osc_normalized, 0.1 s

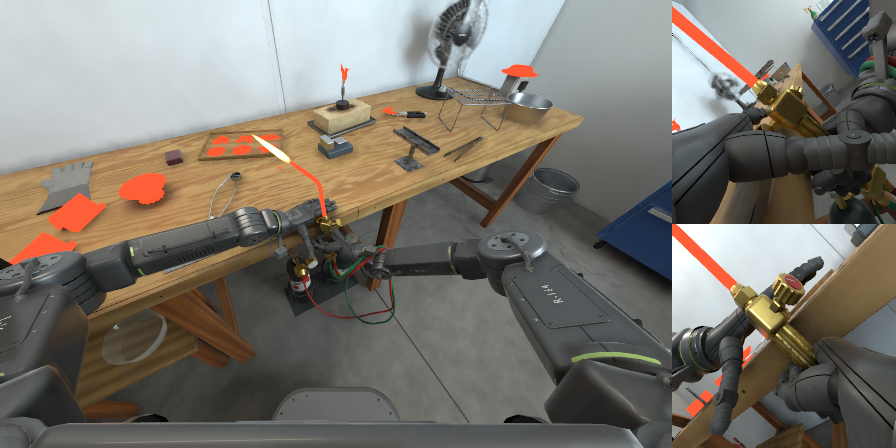R 489 70 735, -32 95 4, 94 32 8, 0, tips 19 54 91, 17 37 54, 5 33 53, -8 31 50, -17 30 46. L 543 59 749, 27 -32 -91, -58 69 -42, 81, tips 89 15 58, 22 -121 82, 4 -129 86, -15 -122 82, -33 -103 72. Base. Head 0 49. Camera 132 1 1240, 66 0 -75, 0 -100 0

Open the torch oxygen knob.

[0.006, -0.006, 0.000, 0.000, 0.000, 0.000, 1.00, 0.000, 0.000, 0.000, 0.000, 0.000, 0.000, 0.000, 0.000, 0.000, 0.000, 0.000, 0.000, 0.000, 0.000, 0.000, 0.000, 0.000, 0.000, 0.000, 0.000, 0.000, -1.00, 0.000, 0.000, 0.000, 0.000, 0.000, 0.000, 0.000, 0.000, 0.000, 0.000, 0.000, 0.000, 0.000, 0.000, 0.000, 0.000, 0.000, 0.000, 0.000, 0.000]
